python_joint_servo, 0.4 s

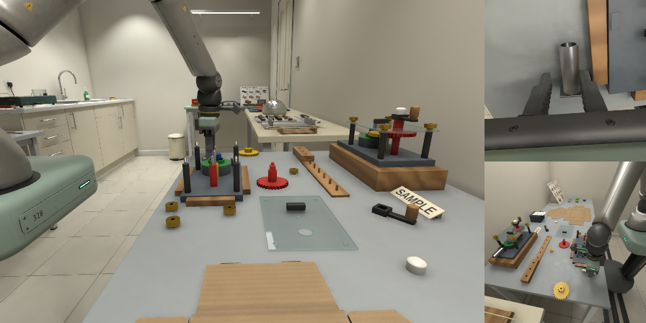R joints -37 41 14 101 -12 40 63, 394 385 830, -3 0 -100, -12 -99 0, 33. Torso joints 492. Base. Camera 451 -409 1029, 5 96 -28, 100 -6 -1
arm.servo_j([-0.639, 0.708, 0.239, 1.771, -0.207, 0.706, 1.100])
arm.gripper.move(0.033)
torso.move(0.492)
base.move(0.000, 0.000, 0.000)

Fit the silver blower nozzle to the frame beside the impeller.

arm.servo_j([-0.650, 0.722, 0.238, 1.744, -0.206, 0.719, 1.107])
